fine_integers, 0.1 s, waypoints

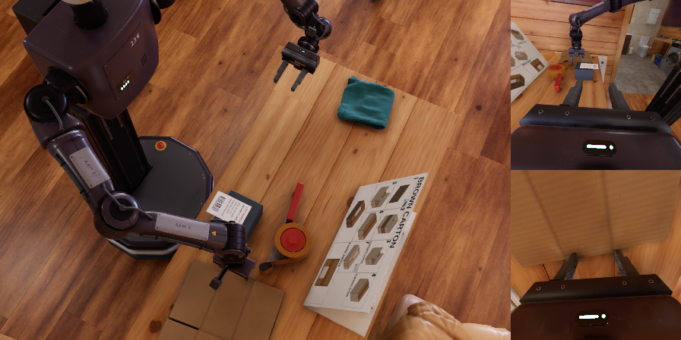R 577 -229 20, 0 0 -100, -100 -6 0, 70. L 434 305 207, 0 -99 -15, -100 0 0, 49. Base. Camera 836 -560 1624, -21 36 -91, 86 51 0
57676,-22931,1960,-22824,21559,-70,6982,43403,30525,20696,13205,-13127,11389,4939,0,0,0

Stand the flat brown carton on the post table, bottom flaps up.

54582,-22733,1687,-22772,21640,8,6977,43373,30543,20680,13286,-13139,11322,4939,-40,-41,-6
